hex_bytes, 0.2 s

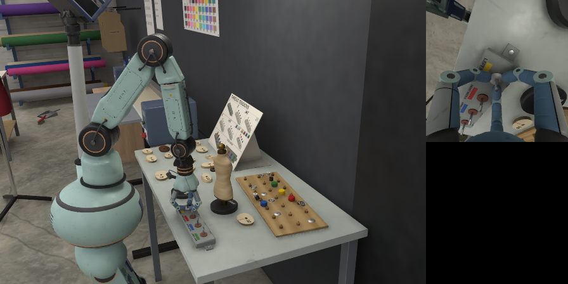R -129 757 1302, 0 100 0, 94 0 34, 21, tips 0 -19 132, 16 9 132, -15 8 132. Base. Camera 782, -2 35 94, 100 5 0

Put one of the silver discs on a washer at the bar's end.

800800800800800800F5280080080080C80480B800800800800800800
